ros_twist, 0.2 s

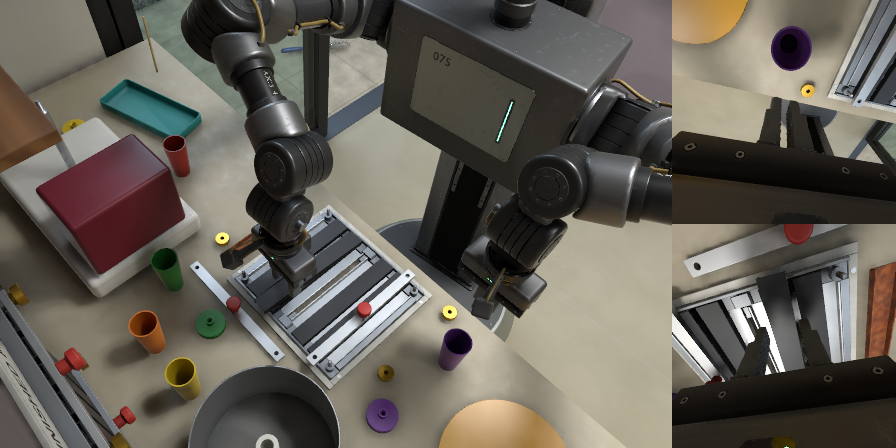R 534 -66 49, 0 0 -100, -16 -99 0, 36. L 396 224 122, 0 0 -100, -11 -99 0, 8. Base. Camera 855 281 886, -46 -35 -82, -64 77 3

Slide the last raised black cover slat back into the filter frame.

right_twist: {linear: {x: -0.002, y: -0.001, z: -0.026}, angular: {x: 0.00, y: 0.00, z: 0.00}}
right_gripper: {position: 0.036}
left_twist: {linear: {x: 0.000, y: 0.000, z: 0.000}, angular: {x: 0.00, y: 0.00, z: 0.00}}
left_gripper: {position: 0.009}
cmd_vel: {linear: {x: 0.000, y: 0.000}, angular: {z: 0.00}}
